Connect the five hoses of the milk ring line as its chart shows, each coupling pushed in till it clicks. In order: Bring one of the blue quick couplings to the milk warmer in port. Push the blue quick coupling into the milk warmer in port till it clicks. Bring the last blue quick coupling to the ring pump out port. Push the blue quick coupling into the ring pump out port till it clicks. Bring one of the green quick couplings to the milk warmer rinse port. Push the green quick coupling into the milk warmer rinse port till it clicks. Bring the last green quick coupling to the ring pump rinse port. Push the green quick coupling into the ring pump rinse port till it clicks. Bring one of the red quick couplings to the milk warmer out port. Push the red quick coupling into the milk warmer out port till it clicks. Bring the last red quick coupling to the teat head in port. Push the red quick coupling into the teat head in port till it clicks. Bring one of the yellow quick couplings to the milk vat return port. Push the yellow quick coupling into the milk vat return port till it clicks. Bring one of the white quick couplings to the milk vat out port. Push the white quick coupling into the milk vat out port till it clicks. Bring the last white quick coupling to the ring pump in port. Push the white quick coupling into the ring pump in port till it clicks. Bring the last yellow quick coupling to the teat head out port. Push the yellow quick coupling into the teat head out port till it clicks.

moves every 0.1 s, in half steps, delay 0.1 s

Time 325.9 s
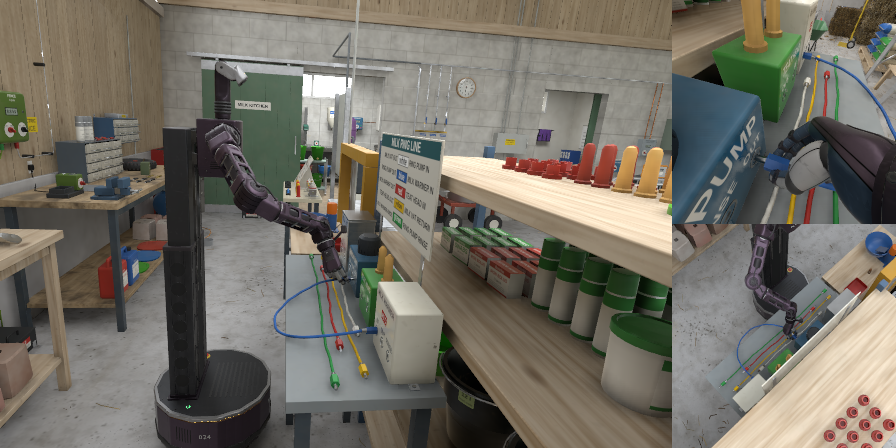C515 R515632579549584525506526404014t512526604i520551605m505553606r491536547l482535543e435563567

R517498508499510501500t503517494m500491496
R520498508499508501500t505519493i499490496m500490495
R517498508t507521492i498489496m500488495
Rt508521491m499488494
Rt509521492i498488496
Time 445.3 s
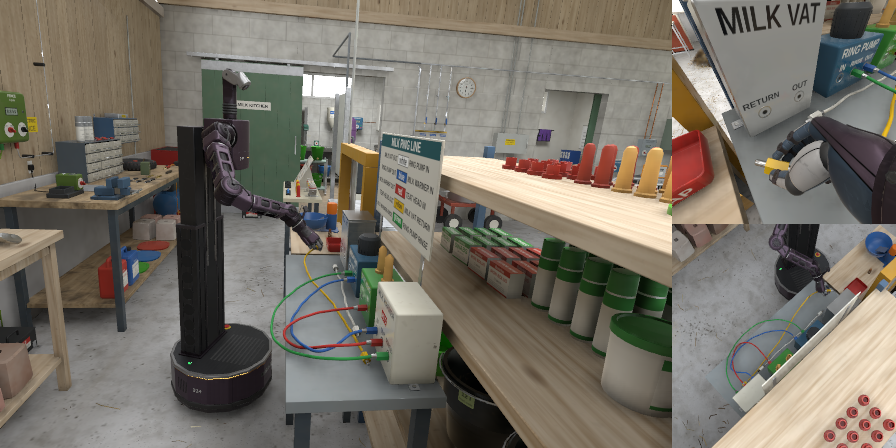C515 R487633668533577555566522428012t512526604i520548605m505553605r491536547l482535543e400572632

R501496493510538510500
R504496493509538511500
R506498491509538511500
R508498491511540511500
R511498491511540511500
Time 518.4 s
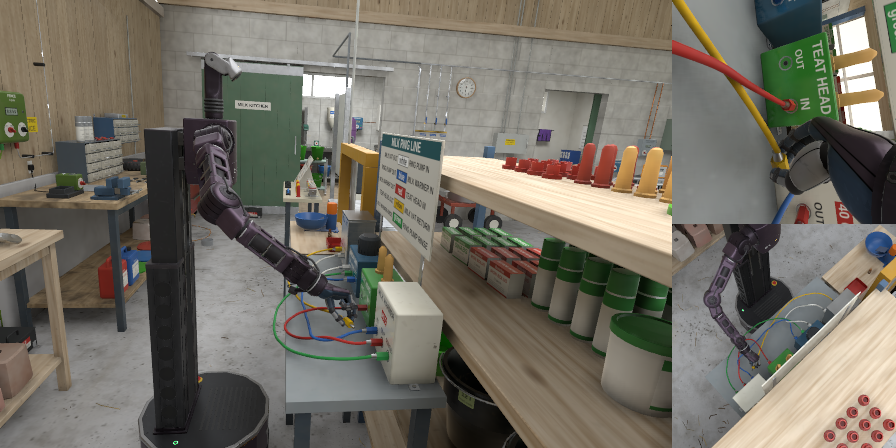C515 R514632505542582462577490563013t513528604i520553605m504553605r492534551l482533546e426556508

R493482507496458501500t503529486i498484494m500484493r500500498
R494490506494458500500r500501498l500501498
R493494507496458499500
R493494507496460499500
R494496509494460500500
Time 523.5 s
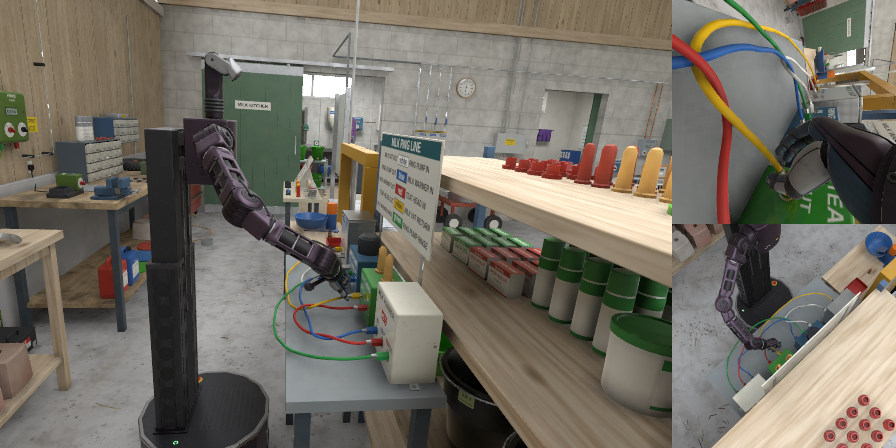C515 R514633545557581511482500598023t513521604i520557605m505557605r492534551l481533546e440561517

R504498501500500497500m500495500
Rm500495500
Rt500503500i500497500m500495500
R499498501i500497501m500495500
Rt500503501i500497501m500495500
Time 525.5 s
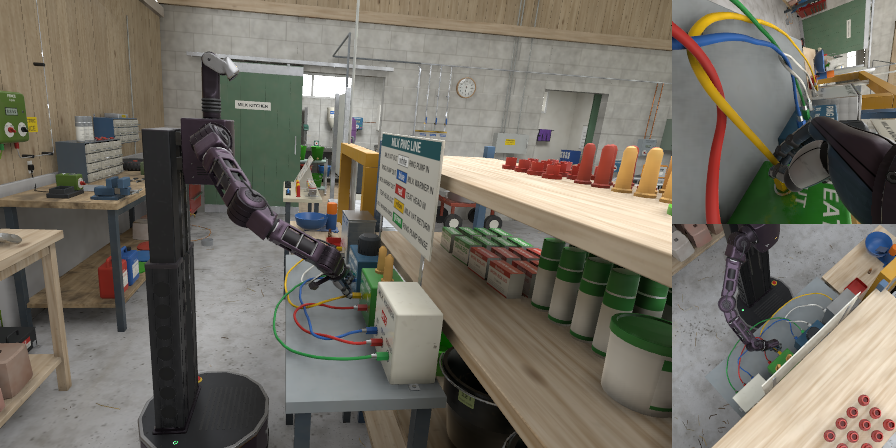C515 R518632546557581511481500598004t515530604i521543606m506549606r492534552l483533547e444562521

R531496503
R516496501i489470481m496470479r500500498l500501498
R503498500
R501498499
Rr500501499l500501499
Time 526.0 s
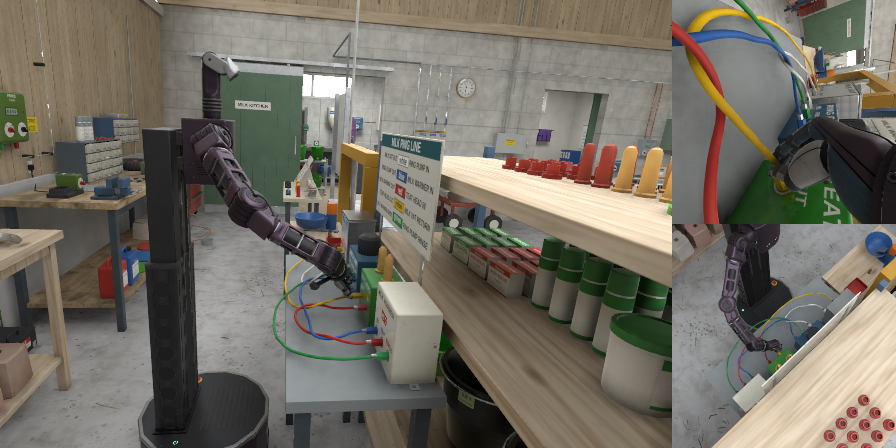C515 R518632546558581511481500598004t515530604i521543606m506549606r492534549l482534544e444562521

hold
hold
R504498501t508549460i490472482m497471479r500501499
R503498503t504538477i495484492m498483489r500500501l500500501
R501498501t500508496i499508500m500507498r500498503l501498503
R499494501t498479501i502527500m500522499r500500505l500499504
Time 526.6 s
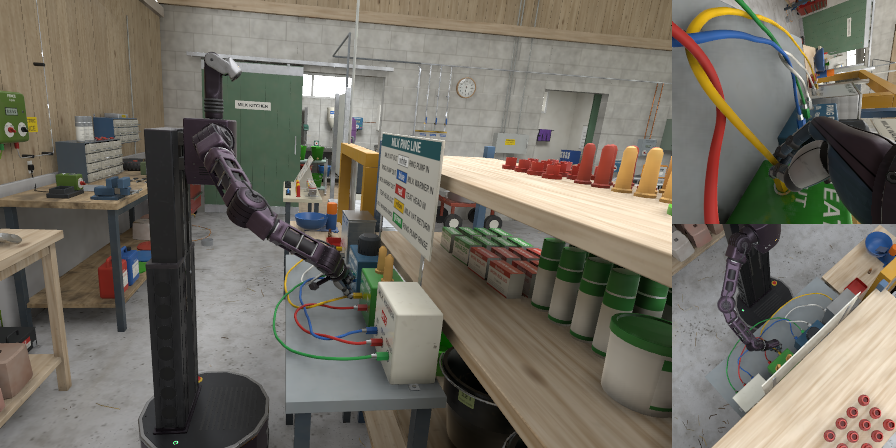C515 R518632546558581511482500598004t514529604i521543606m506549606r492535548l482535543e442562520

R490476502t499474500i500528499m500525499r500500504l500499503
R473454502t499470500i499524498m499521500r500500503
R448444496t500487500i499509499m499507500r500499503l500500501
R428444494t500498500r500500502l500500501
R416446491i500499500m500498500r500500502l501500503
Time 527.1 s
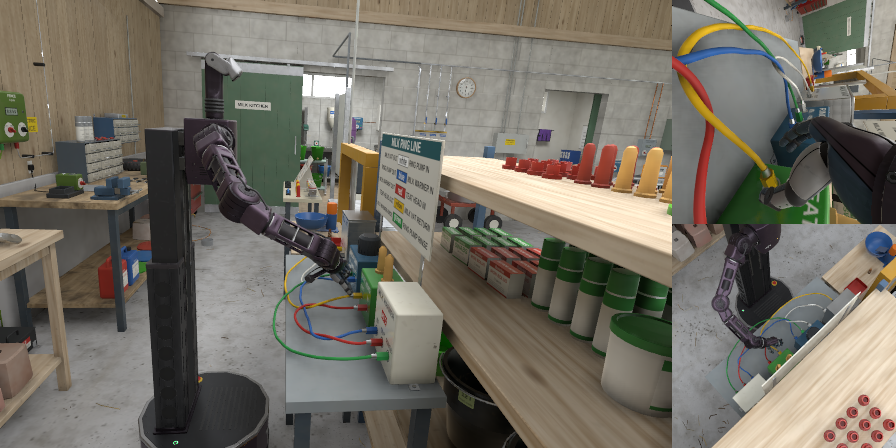C515 R513625545558581510482500598058t513503604i520573605m505574605r492534554l482533547e437556512

R414446491t500503500
R415444492i500499500
R417444494
R429450495
R446462498
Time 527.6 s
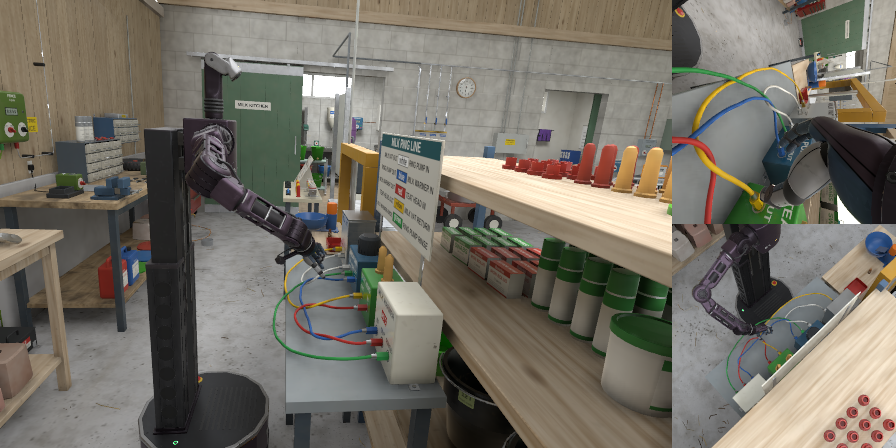C515 R492612542559580510483501599054t513506604i520572605m505572605r492533556l483533550e422536500

R470478499
hold
hold
hold
hold
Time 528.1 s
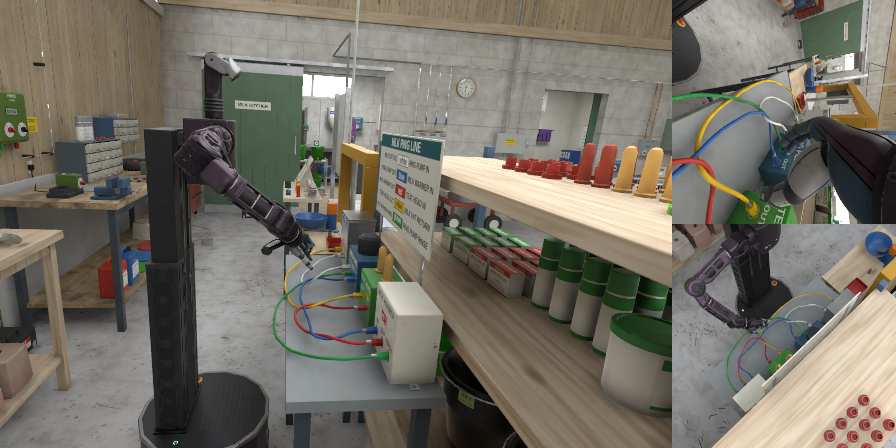C515 R485606542558581510482500598053t513506604i520572605m505572605r492534556l483533550e418527498

hold
hold
hold
hold
hold
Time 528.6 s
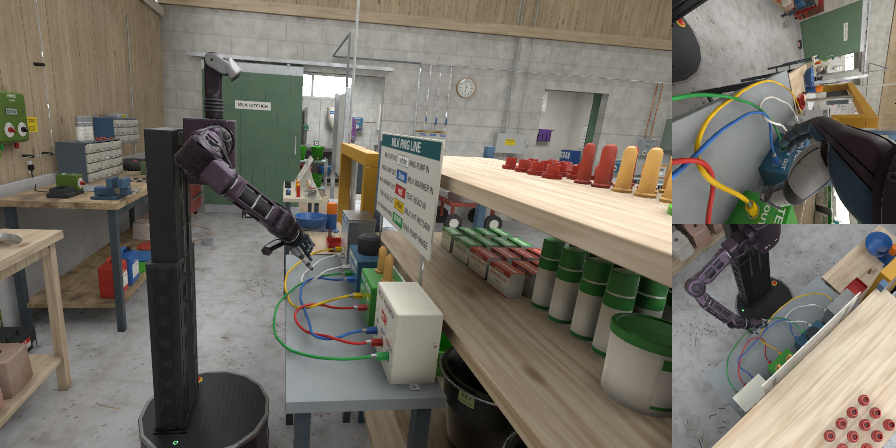C515 R485606542558581510482500598053t513506604i520572605m505572605r492534556l483533550e418527498

hold
hold
hold
hold
hold
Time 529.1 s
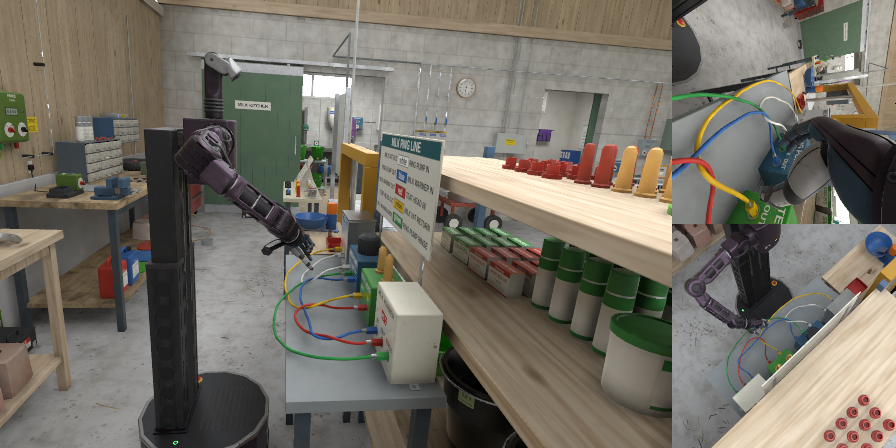C515 R485606542558581510482500598053t513506604i520572605m505572605r492534556l483533550e418527498

done
